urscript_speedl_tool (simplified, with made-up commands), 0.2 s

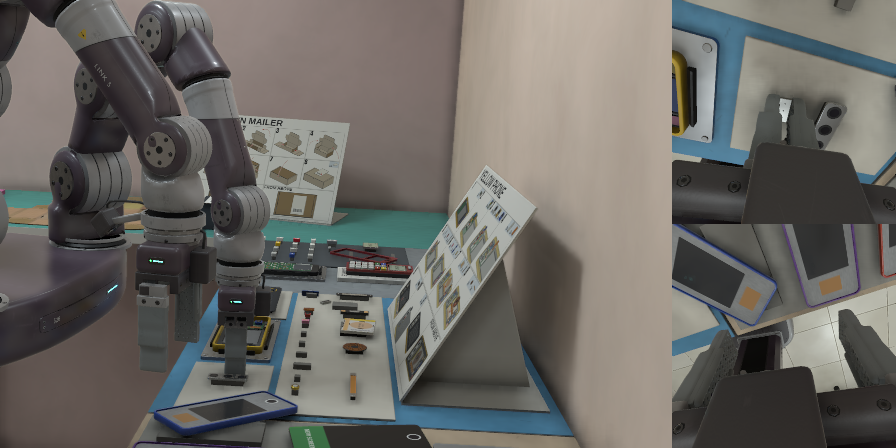R -168 333 963, 0 100 0, -18 0 -98, 94. L -120 443 1207, 0 100 0, 6 0 -100, 10. Base. Camera 455, 1 19 98, 100 -5 0

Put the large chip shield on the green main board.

right: speedl(in_tool([0.000, 0.000, 0.000, 0.00, 0.00, 0.00]), a=5)
right: rq_move(0)
left: speedl(in_tool([-0.003, -0.001, -0.030, 0.00, 0.00, 0.00]), a=5)
left: rq_move(231)
set_base([0.000, 0.000, 0.00])
